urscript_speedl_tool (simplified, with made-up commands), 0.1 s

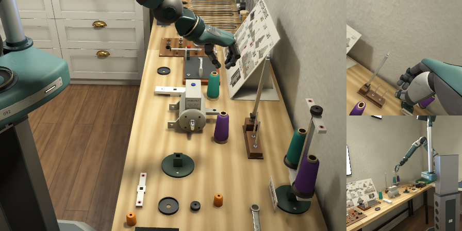R 137 516 930, 19 97 17, 98 -19 -5, 10, tips 16 34 124, 24 59 126, 7 60 125. Base. Camera 848, 0 60 80, 100 0 0

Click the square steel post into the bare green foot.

speedl(in_tool([0.123, 0.185, -0.015, -0.25, 0.08, -0.17]), a=5)
rq_move(170)
set_thumb([0.000, 0.000, 0.000])
set_index([0.000, 0.000, 0.000])
set_middle([0.000, 0.000, 0.000])
set_base([0.000, 0.000, 0.00])
